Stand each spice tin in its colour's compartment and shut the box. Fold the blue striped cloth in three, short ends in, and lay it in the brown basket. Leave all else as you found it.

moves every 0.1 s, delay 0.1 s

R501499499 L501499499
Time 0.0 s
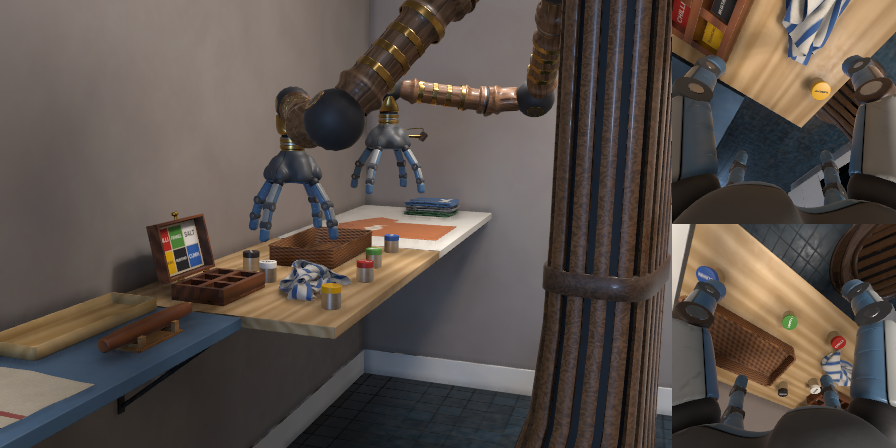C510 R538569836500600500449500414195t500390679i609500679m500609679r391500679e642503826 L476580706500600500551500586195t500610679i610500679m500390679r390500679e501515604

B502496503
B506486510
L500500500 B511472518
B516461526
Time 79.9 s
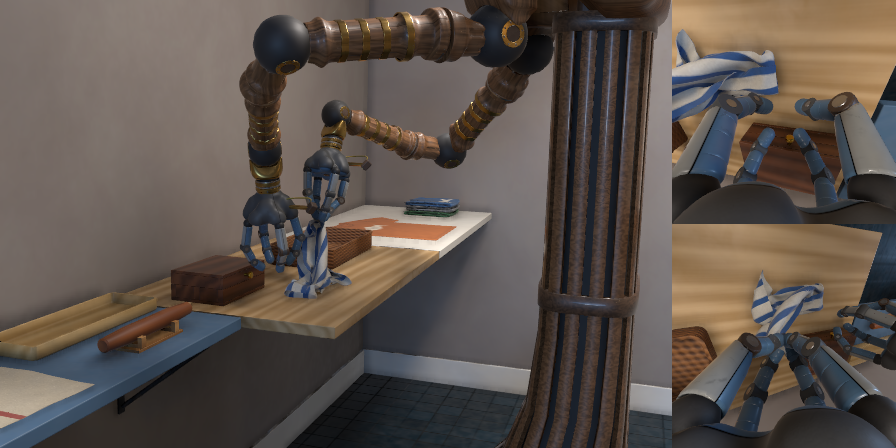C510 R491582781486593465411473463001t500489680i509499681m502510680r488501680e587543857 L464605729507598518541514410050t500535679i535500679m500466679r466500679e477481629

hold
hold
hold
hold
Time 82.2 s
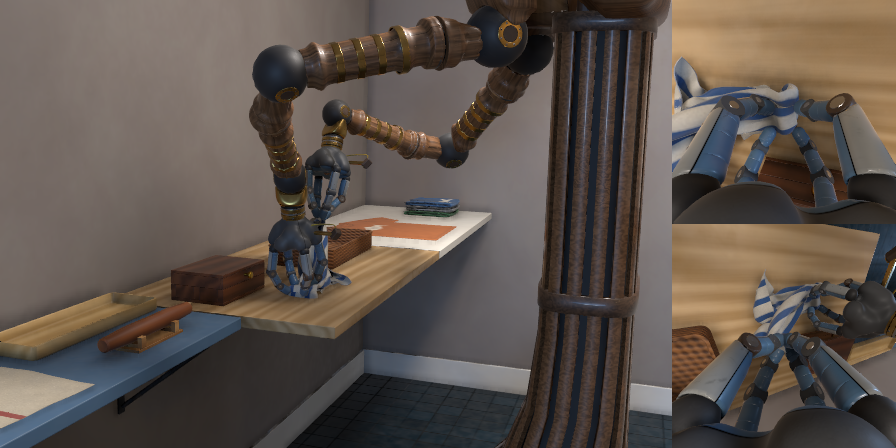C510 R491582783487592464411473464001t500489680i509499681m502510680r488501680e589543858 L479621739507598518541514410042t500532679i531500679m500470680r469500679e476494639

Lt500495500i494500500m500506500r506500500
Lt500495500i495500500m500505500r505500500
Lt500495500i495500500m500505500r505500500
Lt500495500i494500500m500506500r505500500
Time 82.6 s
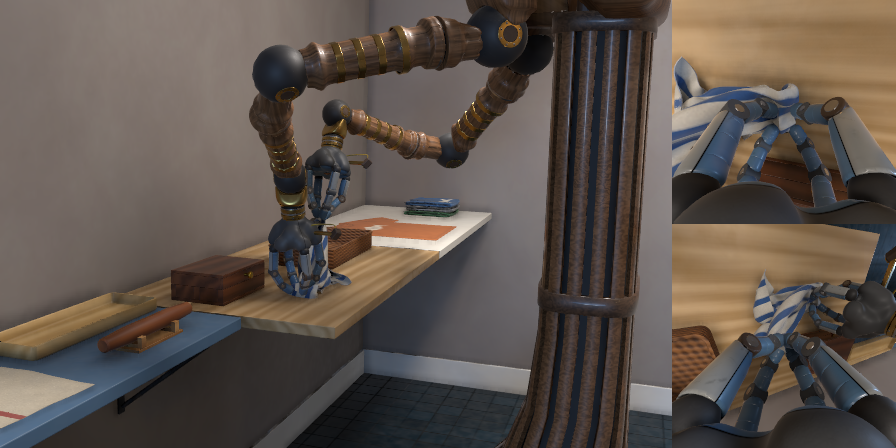C510 R491582783487592464411473464001t500489680i509499681m502510680r488501680e589543858 L479621739507598518541514410030t500525679i525500679m500476679r475500679e476494639

Lt500495500i494500500m500506500r505500500
Lt500495500i494500500m500506500r505500500
Lt500495500i494500499m500506499r506500499
Lt500495500i494500499m500507499r506500499
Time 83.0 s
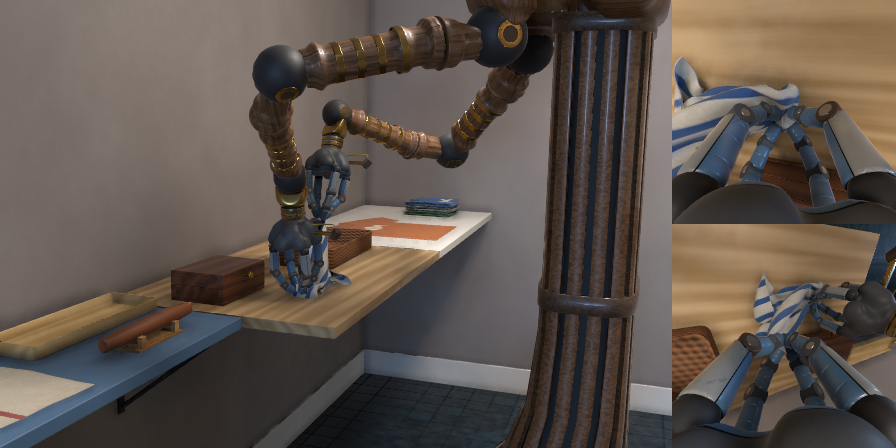C510 R491582783487592464411473464001t500489680i509499681m502510680r488501680e589543858 L479621739507598518541514410017t500519679i518500680m500482680r481500679e476494639

Lt500495500i494500500m500507499r506500500
Lt500495500i494500500m500507499r505500500
Lt500494500i493500500m500508499r506500500
Lt500493499m500509499r508500499
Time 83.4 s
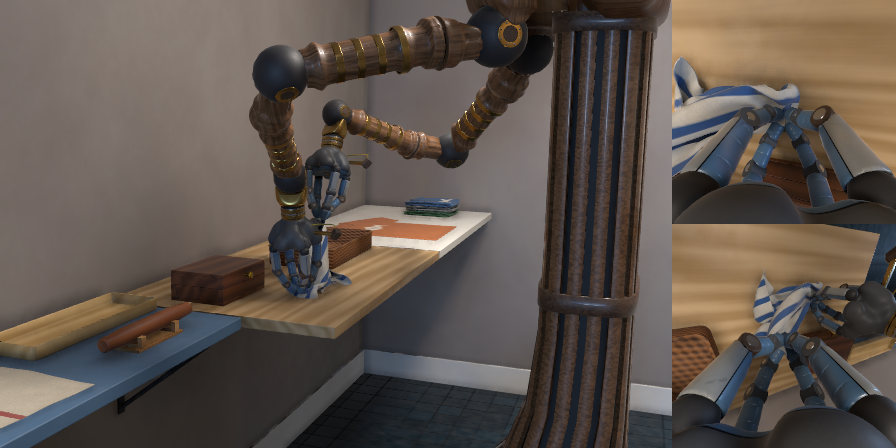C510 R491582783487592464411473464001t500489680i509499681m502510680r488501680e589543858 L479621739507598518541514410010t500515680i514500681m500486681r485500680e476494639

Lt500492498i497500497m501509499r509500498
Lt500490495i486500493m501515492r513500493
Lt500479487i468499481m500532479r529500481
Lt500469479i455499468m500545466r542500468
Lt500467476i452499462m500548460r546500463
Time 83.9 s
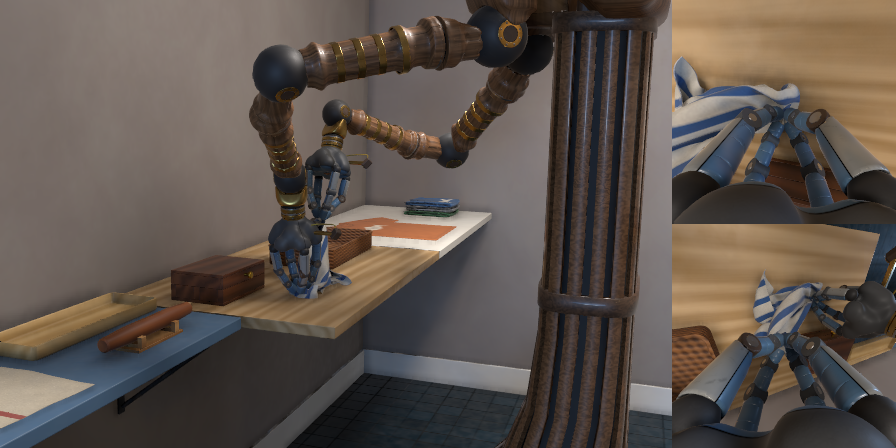C510 R491582783487592464411473464001t500489680i509499681m502510680r488501680e589543858 L479621739507598518541514410005t500512681i514501682m499488683r486500681e476494639

Lm501548461
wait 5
L500500499
hold
hold
hold
hold
R502496502 L500487498499500500500
R503492504 L499472496498500501500
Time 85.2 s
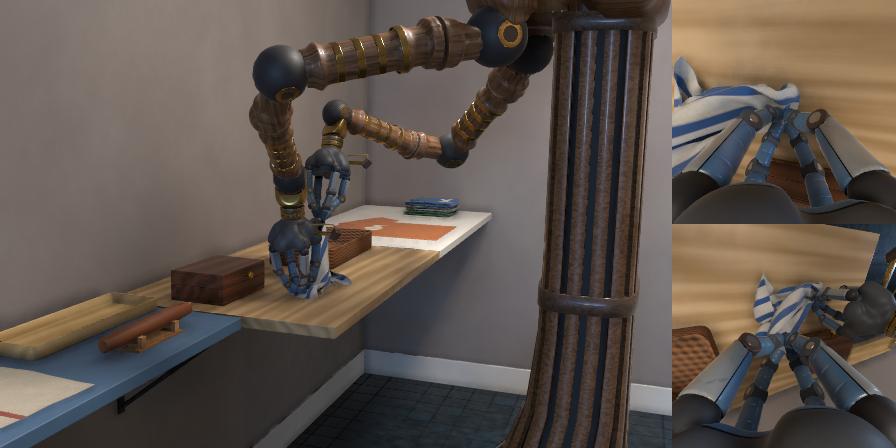C510 R491582783487592464411473464001t500489680i509499681m502510680r488501680e589543858 L478621739507598518541514410004t500512680i514501681m499488682r487500681e476494639

R505488506 L498459494496500502500e496470499
R506486506 L497452494495500502500e495461503
R506485507e498497502 L497449493495500502500e497459502
R506485507e501493506 L496448493495500501500e499460501
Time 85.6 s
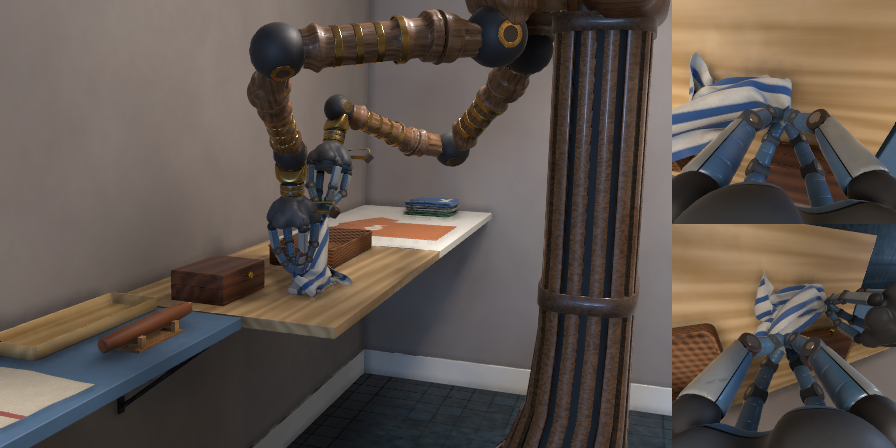C510 R493577785486592464411473464001t500489680i509499681m502510680r488501680e590542860 L477606736505599514541510410004t500512680i513501681m499488682r487500681e474481638

R506485507 L496448492494500501500e500459502
R507484505 L498448492494500501500e502461500
R509481501501500499500 L501448490495500501500e505461496
R511478498503500498500 L504449487496500501500e507464495
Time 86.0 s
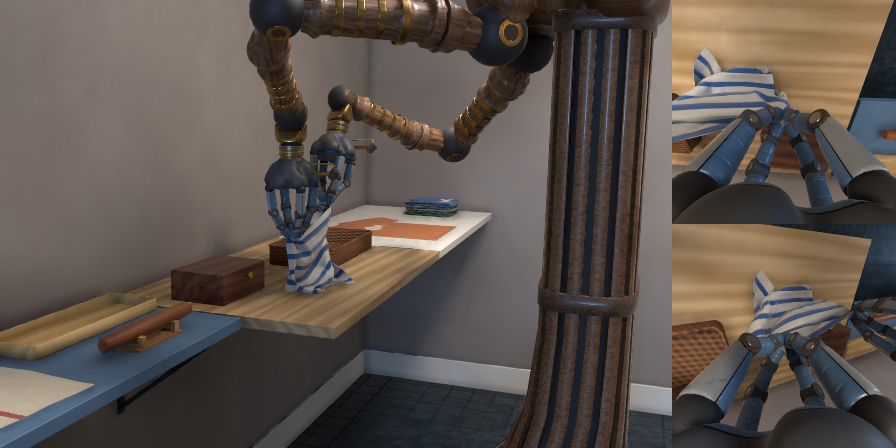C510 R495571788486592464411473464001t500489680i509499681m502510680r488501680e591539862 L475583732502600506542505409004t500512680i513501681m499488682r487500681e475463636

R513473492504499497500 L508450483496500500500t500468477e510463488
R516470486505499496500 L512453480497500499500e512467487
R518466479506500495500 L516456476497500498500e515469481
R520463476508500495500 L519458473498500497500e516483472
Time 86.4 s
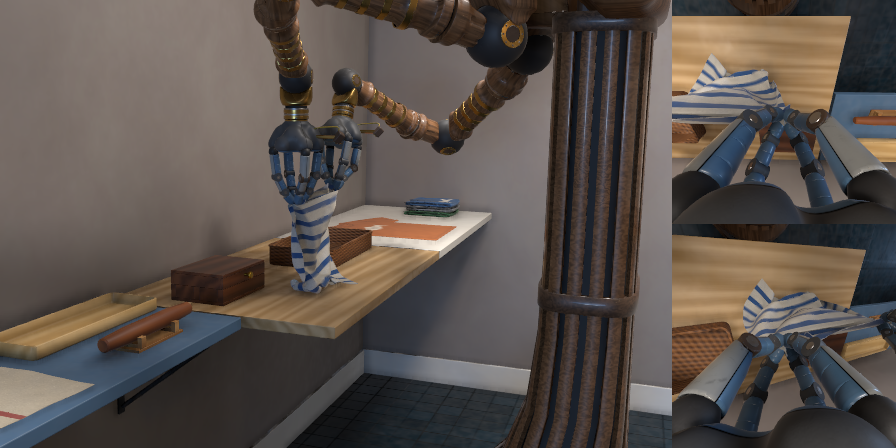C510 R501560785490595469410478462001t500489680i509499681m502510680r488501681e585532865 L478562726501600501542501409004t500512680i513501681m499488682r487500681e480446631

R522461473508499494500t500531478 L521460471498500497500e516496467
R522461471508499493500 L522461471498500497500e516502464
R522461471509499493500 L522461471498500497500e517503466
R522461472509499494500 L522462471498500497500
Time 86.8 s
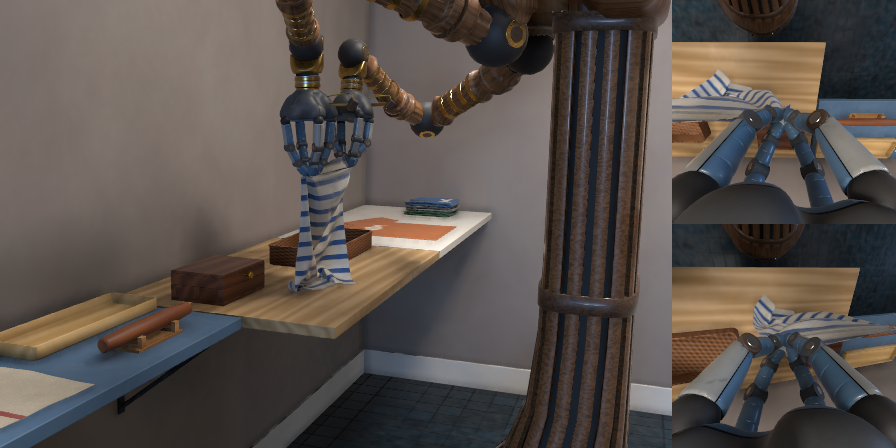C510 R510544774497598480409489460001t500489680i509499681m502510680r488501681e568519863 L487544714504600499541498409004t500512680i514501681m499488682r487500681e488440616

R522462474508499494500 L522463472498500497500e519498471
R522464476508499493500e460460479 L521465474498500497500e517507473
R517472481507499494500e469457486 L516472479
R512480487505499496500e481459494 L511481485498500498500
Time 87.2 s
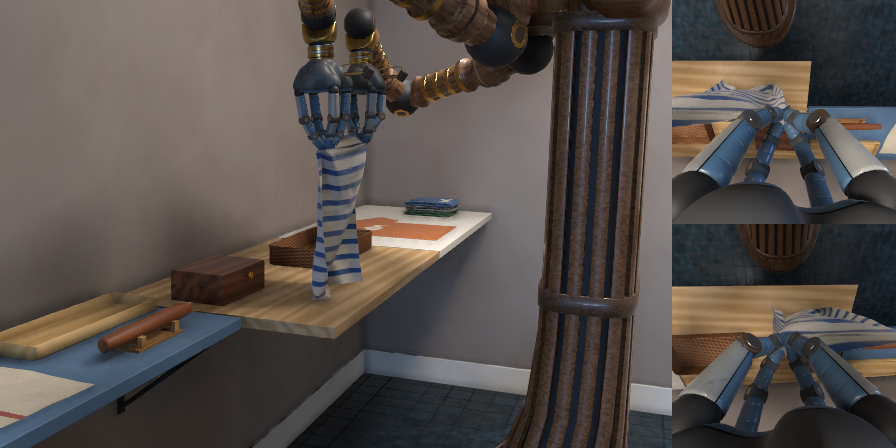C510 R519527763506600492409502459001t500489680i509499681m502510680r488501681e549502855 L496527703508600499541495409004t500512680i514501681m499488682r487500681e497440601

R508490496e493475500 L506490493
R504497501 L503496499
hold
R501500503500500499500
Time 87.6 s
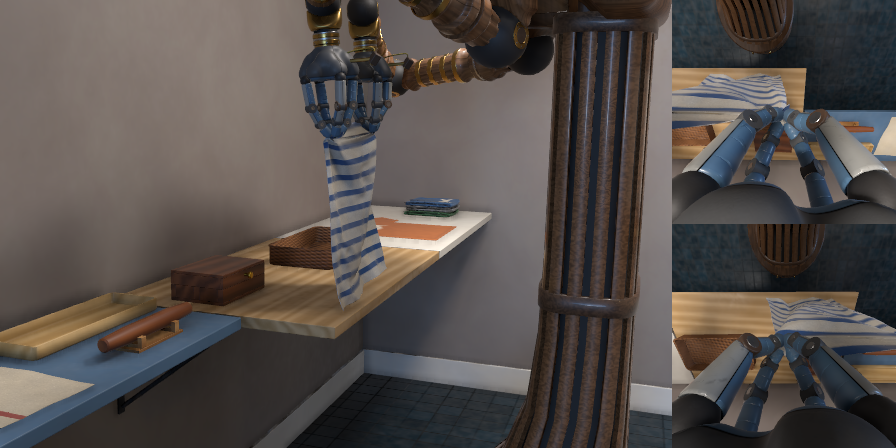C510 R522522759508600497409506459001t500490680i509499681m502510680r488501681e544491854 L499522699509600498541494409004t500512680i514500681m499488682r487500681e501438598

hold
hold
hold
R516501498500501497500e504487508 L513501496498501498500
